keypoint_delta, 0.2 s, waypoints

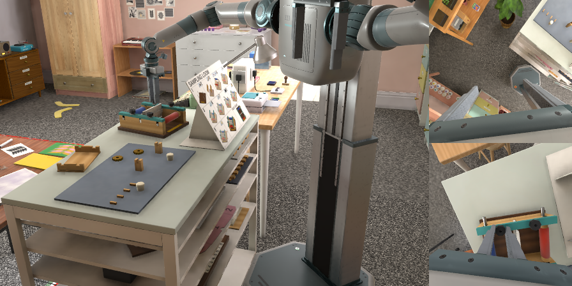R -301 591 2000, 0 100 0, 69 -1 -72, 28. L 227 202 992, 0 100 0, -44 0 90, 128. Base. Camera 698, -1 38 92, 100 2 0

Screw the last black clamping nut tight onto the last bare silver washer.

R499500500483501492520500504 L500500500 B500500500
